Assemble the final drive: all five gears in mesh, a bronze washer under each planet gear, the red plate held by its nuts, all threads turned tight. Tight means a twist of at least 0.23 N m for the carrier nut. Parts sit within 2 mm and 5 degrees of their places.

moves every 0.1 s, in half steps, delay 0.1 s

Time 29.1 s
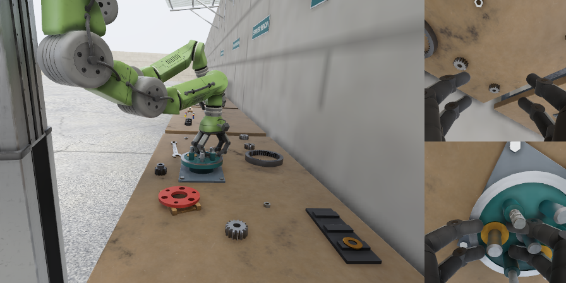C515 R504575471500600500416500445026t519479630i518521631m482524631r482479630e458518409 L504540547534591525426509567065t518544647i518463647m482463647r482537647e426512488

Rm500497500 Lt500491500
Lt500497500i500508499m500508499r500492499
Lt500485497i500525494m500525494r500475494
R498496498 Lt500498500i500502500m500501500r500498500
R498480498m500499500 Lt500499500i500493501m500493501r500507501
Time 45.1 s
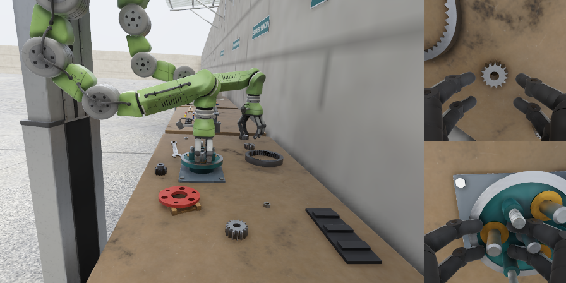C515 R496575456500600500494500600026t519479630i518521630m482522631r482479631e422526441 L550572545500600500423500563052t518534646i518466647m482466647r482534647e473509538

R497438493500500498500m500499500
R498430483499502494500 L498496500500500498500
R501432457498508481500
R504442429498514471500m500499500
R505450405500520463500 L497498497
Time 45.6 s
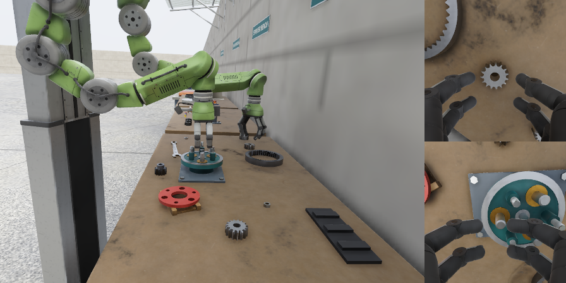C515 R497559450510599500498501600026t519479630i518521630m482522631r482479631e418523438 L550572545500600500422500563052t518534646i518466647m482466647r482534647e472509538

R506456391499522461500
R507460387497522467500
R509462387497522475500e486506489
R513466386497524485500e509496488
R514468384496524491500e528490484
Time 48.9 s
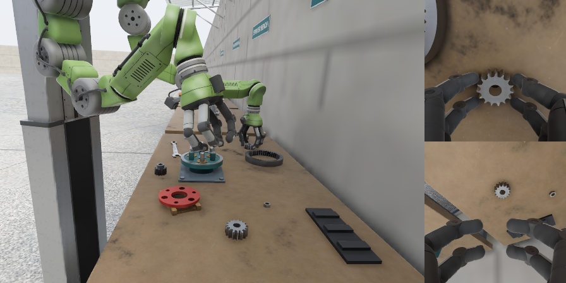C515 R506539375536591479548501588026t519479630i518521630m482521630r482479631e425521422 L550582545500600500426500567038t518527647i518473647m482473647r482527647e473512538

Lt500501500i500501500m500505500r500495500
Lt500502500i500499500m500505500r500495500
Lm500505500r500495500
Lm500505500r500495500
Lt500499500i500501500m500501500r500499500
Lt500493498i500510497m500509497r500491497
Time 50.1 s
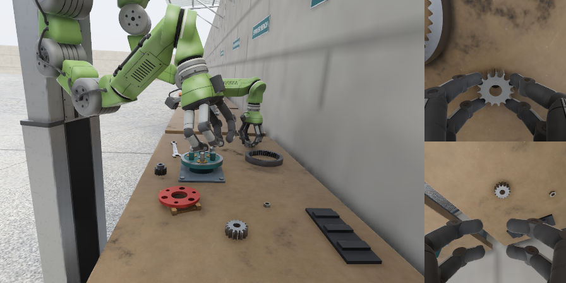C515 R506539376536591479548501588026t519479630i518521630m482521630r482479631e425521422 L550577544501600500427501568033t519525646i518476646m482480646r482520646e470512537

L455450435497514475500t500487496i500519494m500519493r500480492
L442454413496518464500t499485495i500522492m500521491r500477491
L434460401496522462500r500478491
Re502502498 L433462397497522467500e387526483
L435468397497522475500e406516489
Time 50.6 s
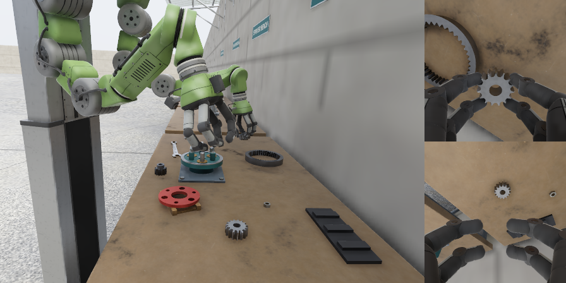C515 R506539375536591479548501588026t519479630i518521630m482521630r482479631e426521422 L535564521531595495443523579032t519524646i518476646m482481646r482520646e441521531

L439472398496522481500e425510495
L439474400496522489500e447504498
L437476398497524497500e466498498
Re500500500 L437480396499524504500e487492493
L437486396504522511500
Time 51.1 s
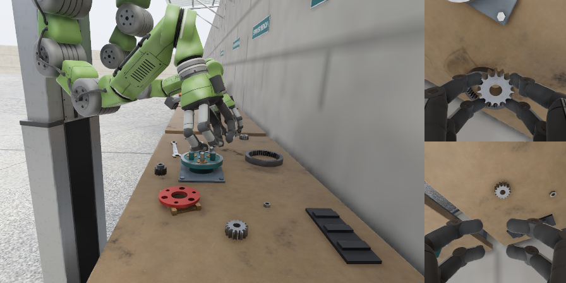C515 R506539375536591479548501588026t519479630i518521630m482521630r482479631e426521422 L521557497538592487461529587032t519524646i518476646m482481646r482520646e428521530

L438490394508522518500
L440494394511524523500
L443498399514522528500
L447500406518520531500
L455500420516518528500
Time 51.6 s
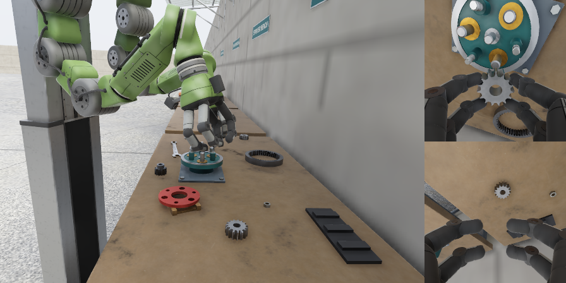C515 R506539375536591479548501588026t519479630i518521630m482521630r482479631e426521422 L505556469518598492475513596032t519524646i518476646m482481646r482520646e437515519

L464500434511514523500
L472500453508510518500
L480498469506508512500
L489498487
L494498499500500502500
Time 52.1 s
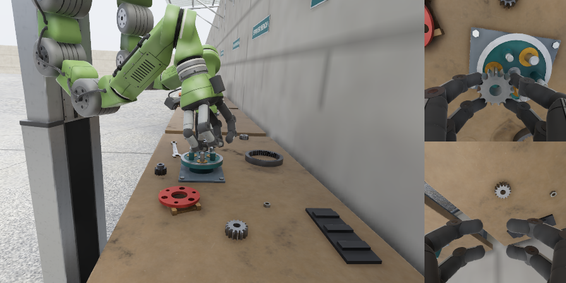C515 R506539375536591479548501588026t519479630i518521630m482521630r482479631e426521422 L497557455501600501484500599032t519524646i518476646m482481646r482520646e444510510

hold
R499498504
hold
hold
Lm501520492
L500496502
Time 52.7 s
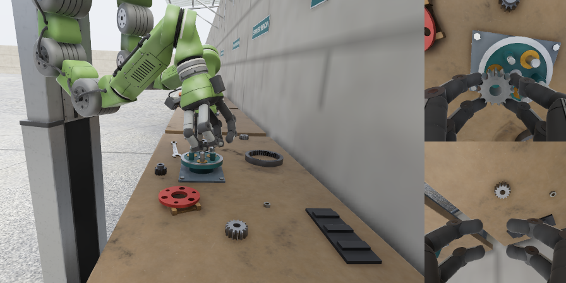C515 R506539375536591479548501588026t519479630i518521630m482521630r482479631e426521422 L497557455500600500484500599032t519524646i518476646m482481646r482520646e444510510

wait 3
L500500502
L500506502
L500508502
L499508504
L499508504
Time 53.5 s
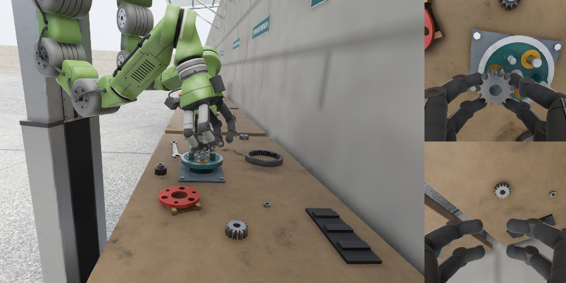C515 R506539375536591479548501588026t519479630i518521630m482521630r482479631e426521422 L497559455500600500484500599032t519524646i518476646m482481646r482520646e444511510

L499510504500498500500
L500510502
L500510502
L498510502
L498508502i501521492m501519492r501478491
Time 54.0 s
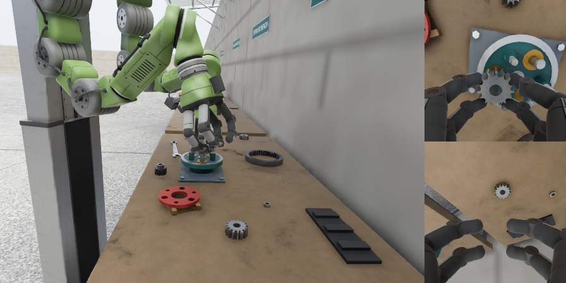C515 R506539375536591479548501588026t519479630i518521630m482521630r482479631e426521422 L497562456500600500483500599032t519524646i518476646m482481646r482520646e444513510

L500508502
L500510502
L499510504
L500508502
L500508502
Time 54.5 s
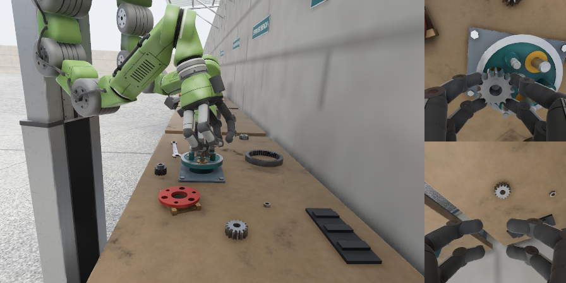C515 R506539375536591479548501588026t519479630i518521630m482521630r482479631e426521422 L497565456500600500483500599032t519524646i518476646m482481646r482519646e444514510

L498510502
L497510503
L500510502i501521493m501519493r501479492
L500510502i501521493m501519493r501479492
L500510502i501521493m501519493r501479492
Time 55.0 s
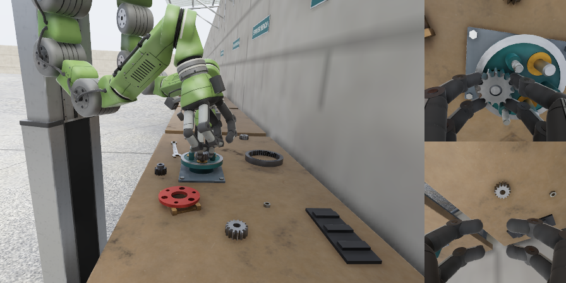C515 R506539375536591479548501588026t519479630i518521630m482521630r482479631e426521422 L497568456500600501483499598032t519524646i518476646m482481646r482520646e444515510

L500506502i501521493m501519493r501479492
L500502502i501521493m501519493r501479492
Li501521493m501519493r501479492
Li501521492m501519492r501479491
Li501521492m501519492r501479491
Rt500498502i500502502m500502502r500498502 Li501521493m501519493r501479492
Rt500487511i500513511m500513511r500487511 Li501521493m501519493r501479492
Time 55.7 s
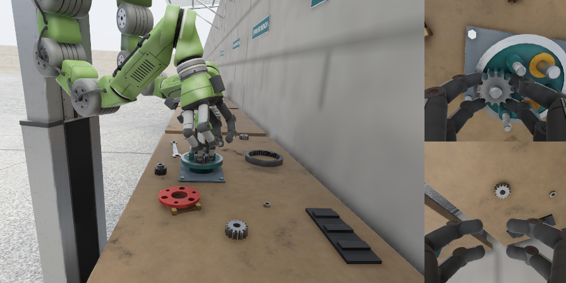C515 R506539375536591479548501588029t519477632i518522632m482522632r482478632e426521422 L497569456500600500483500598032t519524646i518476646m482481646r482519646e443516510

Rt500470517i500532517m500532517r500468517 Li501521493m501519493r501479492
Rt500458514i500541514m500541514r500459514 Li501521493m501519493r501479492
Rt500462505i500535506m500535506r500465506 Li501521493m501519493r501479492
Rt500476499i500524499m500524499r500476499 Li501521493m501519493r501479492
Li501521493m501519493r501479492
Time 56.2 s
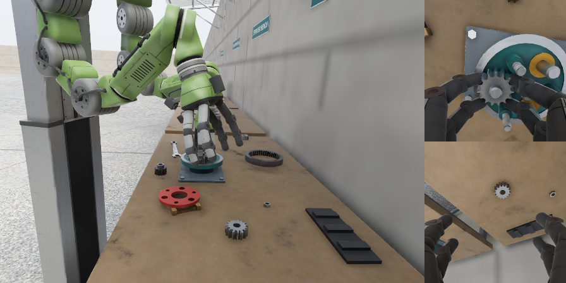C515 R506539375536591479548501588126t519427647i518570647m482571647r482429648e426521422 L497569456500600500483500598032t519524646i518476646m482481646r482519646e443516510

Li501521493m501519493r501479492
Li501521493m501519493r501479492
R502504502504506501500t500510500i500494500m500494500r500505500 L500500502t500492498i501511497m501510497r501489497
R506516499510516502500t500514500i500488500m500489500r500511500 Lt500499500i500501500m500501500r500499500
R515534499517532506500i500488500m500489500r500511500 Lt500501500i500499500m500499500r500501500
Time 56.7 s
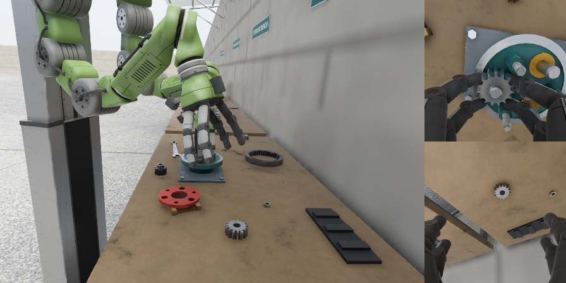C515 R507540375535592480552499585116t519435647i518567647m482567647r482432647e427521421 L497569456500600500483500598033t519525646i518475646m482480646r482520646e443516510

R521550499525546508500t500508500i500489500m500489500r500511500 Lt500502500i500499500m500499500r500501500
R526564496528556511500t500505500i500489500m500489500r500511500 Lt500502500i500498500m500499500r500501500
R530574494529566515500t500505500i500489500m500489500r500511500 Lt500502500m500498500r500501500
R530574496527570516500t500505500i500489500m500489500r500511500
R527566498523566517500t500506500i500489500m500489500r500511500e530496486 Lr500501499e500490500
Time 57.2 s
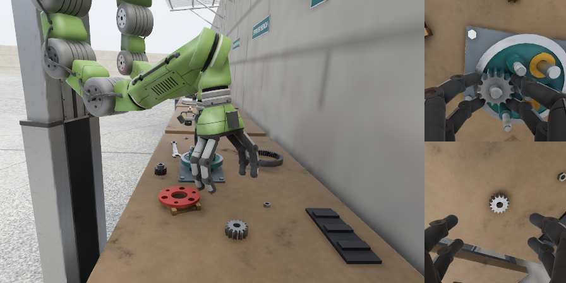C515 R513558374515598490589491545088t519445647i518550647m482550647r482449647e439519415 L497570455500600500483500599039t519528646i518473646m482478647r482523647e443516510

R523558499519558517500t500507500i500489500m500489500r500511500e552482477
R521548499515548514500t500508500i500488500m500489500r500511500e548478478 Lt499500499i500499499
R516536500510536510500t500509500i500495500m500490500r500510500 L497488503
R510526500505528507500t500509500i500495500m500495500r500505500 L497468503
R506514501501518504500t500508500i500497500m500496500r500504500 L499444504
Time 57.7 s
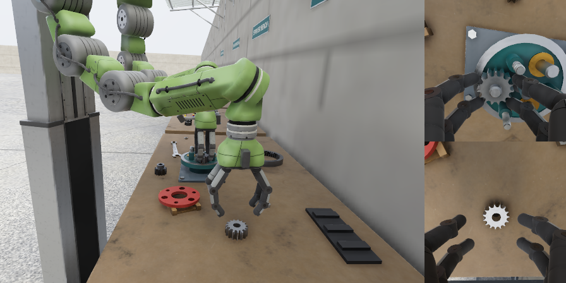C515 R518571373501600499600499505063t519458647i518537647m482536647r482464647e450515410 L497567456500600500483500599041t518529645i518472645m482477647r482524646e443514510

Rt500500499r500503499 L501428506498500500500t500499500i500501500
Rt500503499i500491498m500491498r500509498 L510424519495500493500t500499501i500501501m500496500r500504501
Rt500502500i500499500m500499500r500501500 L526432541493498486500m500495500
Rt500505500m500501500 L545442564488496479500
Rt500501500i500501500m500501500r500499500 L560450581484496472500e475510548
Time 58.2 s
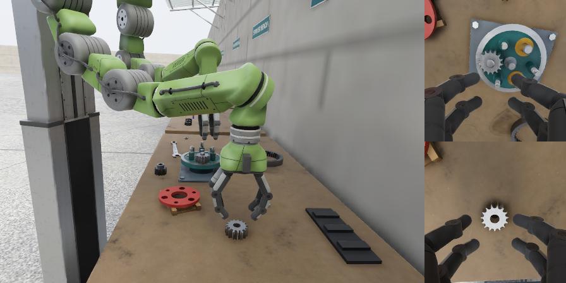C515 R519572373500600500600500502053t519464646i518533647m482533647r482467647e450515410 L505548465513599493482510598039t518528646i518472646m482473647r482527647e441510515

Rt500503500i500502500m500502500r500498500 L565456593485496468500e472512551
Ri500501500 L564462597486496470500
L561466600491494475500
L559468602496494481500
L557474603503494486500
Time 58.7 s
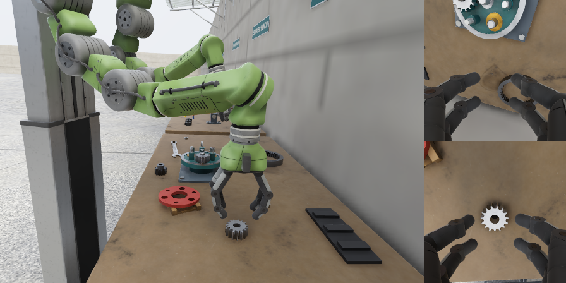C515 R519571374500600499600500502052t519466646i518534647m482534647r482466646e450515410 L521539488533593484482523596039t518527646i518472646m482472647r482527647e436513526

L554478607509494490500
L551482610510492494500
L546484613510492494500
R498498502 L542488614511492496500
L535494617513492497500
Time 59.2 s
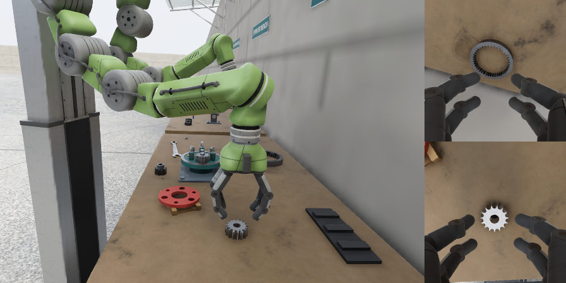C515 R519572373500600499600500502052t519466646i518534647m482534647r482466646e450515410 L535534517540592493477517596039t518527646i518472646m482472647r482527647e441511530

L530496613511494496500
L526500611511494496500
L522506593509494498500
L515512569506494499500
L506520544504496499500
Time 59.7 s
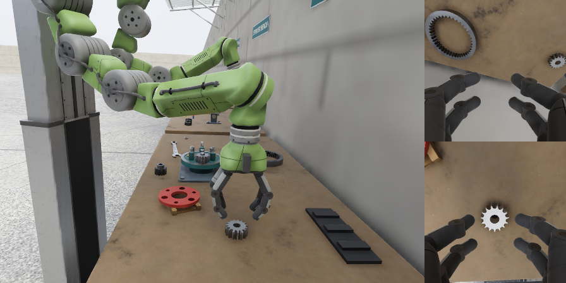C515 R519572374500600499600500502052t519466646i518534647m482534647r482466646e450515410 L542536544541591503472510596039t518527646i518472646m482472647r482527647e446511535

L501524521
L499520506502498498500
L498510500
hold
hold
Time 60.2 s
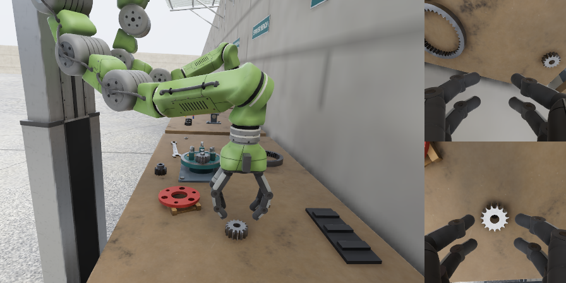C515 R519572373500600499600500502052t519466646i518534647m482534647r482466646e450515410 L543539546542591504471509595039t518527646i518472646m482472647r482527647e446513536

hold
hold
hold
L496500499
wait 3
R498516502502482500500
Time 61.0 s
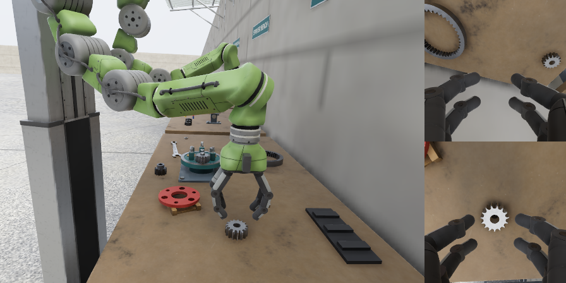C515 R519572373500600499600500502052t519466646i518534647m482534647r482466646e450515410 L542540546542591504471509595039t518527646i518472646m482472647r482527647e445513536

R498532502502468500500
R496538501502472500500
R498532500500484500500t500502500i500497500m500497500r500503500
R498528502t500505500i500495500m500495500r500505500
R498524502i500495500
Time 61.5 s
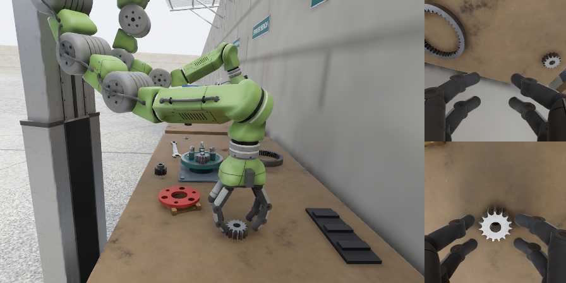C515 R518580374499600500598501521048t519468646i518532647m482532647r482468647e451516410 L542540546542591504471509595039t518527646i518472646m482472647r482527647e445513536

R498514502t500505500i500495500m500495500r500505500
R498504502500500498500t500505500i500495500m500495500r500505500
Rt500505500i500495500m500495500r500505500
Rt500505500i500495500m500495500r500505500
Rt500499500i500499500m500495500r500505500
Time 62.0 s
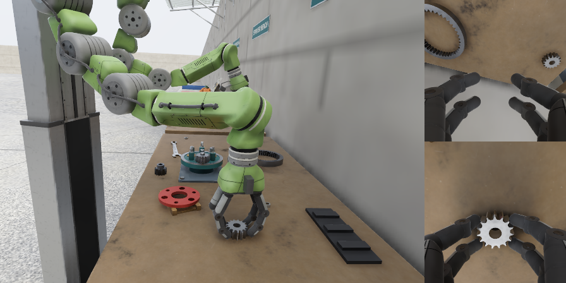C515 R518582374500600501598500521036t519474647i518526647m482524647r482475646e450517410 L542540546542591504471509595039t518527646i518472646m482472647r482527647e445513536

Rt500499500m500495500r500505500
Rm500495500r500505500
Rt500502499i500497499m500498499r500501499
Rt500508498i500488497m500490497r500510497
Rt500514496i500480493m500482493r500518493
R498494500t500517495i500475491m500476491r500524491
R498478502i500476491r500523491
R497460503m500478491r500522491
